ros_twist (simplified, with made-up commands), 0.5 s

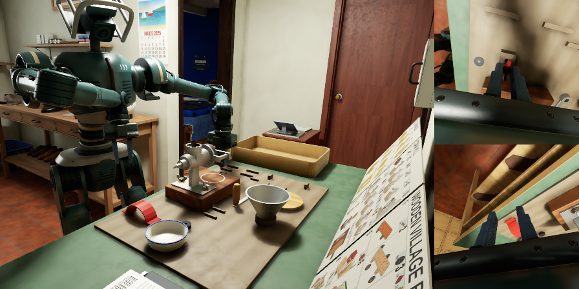R 259 -27 126, 34 -12 -93, 33 94 0, 33. L 389 319 73, 0 -1 -100, 98 18 0, 14. Base. Camera 1147 -465 450, -68 68 -27, 70 71 3

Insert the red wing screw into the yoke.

right_twist: {linear: {x: 0.000, y: 0.000, z: 0.000}, angular: {x: 0.00, y: 0.00, z: 0.00}}
right_gripper: {position: 0.033}
left_twist: {linear: {x: 0.024, y: -0.016, z: 0.049}, angular: {x: -0.76, y: -0.30, z: -0.63}}
left_gripper: {position: 0.009}
cmd_vel: {linear: {x: 0.000, y: 0.000}, angular: {z: 0.000}}
